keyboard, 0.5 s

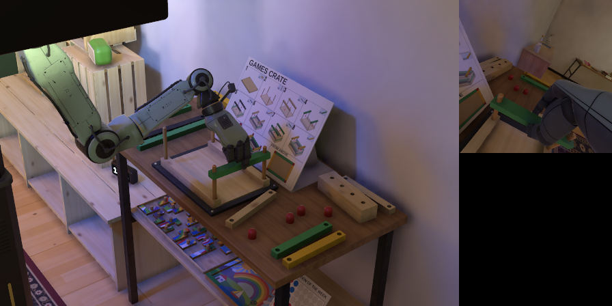R 31 1159 1853, 14 99 7, 55 -2 -84, 9, tips 20 37 148, 21 76 150, 8 54 76, -13 52 67. Base. Camera 1289, 0 52 85, 100 0 0

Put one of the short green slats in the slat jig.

> f12 x9
